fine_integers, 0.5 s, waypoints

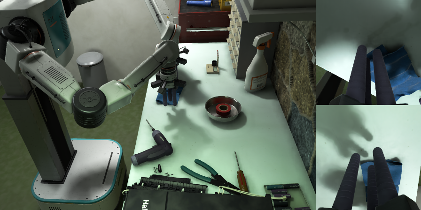R 596 -113 39, 0 -2 -100, -85 -52 1, 30. L 600 112 25, 1 4 -100, 82 -57 -1, 16. Camera 690 -1130 808, -12 79 -61, 99 9 -7
59605,-11250,3931,27297,-15284,163,3029,60022,11245,2524,-27588,-14374,-420,1590

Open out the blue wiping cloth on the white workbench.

61198,-12399,1790,26604,-15996,265,8491,63073,7096,3936,-25524,-18033,-514,1057
